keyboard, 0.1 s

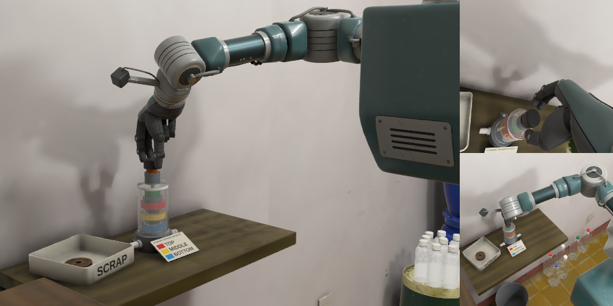R -151 231 1155, -3 100 4, -43 -5 90, 41, tips 12 19 124, 25 74 125, 8 76 126, -10 41 59, -22 41 53. Base. Camera 412, 0 19 98, 100 0 0

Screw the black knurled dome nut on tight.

> r1 x1
